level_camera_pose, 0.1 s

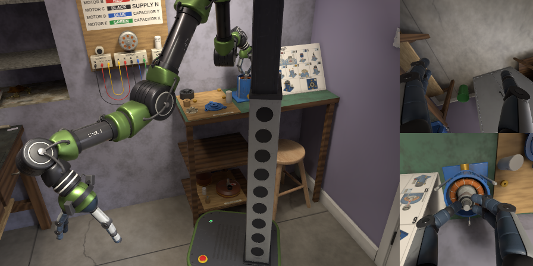R 247 640 1884, 0 100 0, -97 0 -25, 17, tips 0 -16 144, 12 17 147, -12 17 146. L -305 597 579, 0 100 0, 98 0 -19, 126, tips 0 75 145, 12 -74 147, -12 -74 147. Base. Camera 806, -2 49 87, 100 5 0
R562660721500600500403500475017t500500500i500500500m500500500 L424649395500600500598500481126t500500500i500500500m500500500 B500500500

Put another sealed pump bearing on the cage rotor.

R562662721500600500403500475002t500509496i500491497m500492497
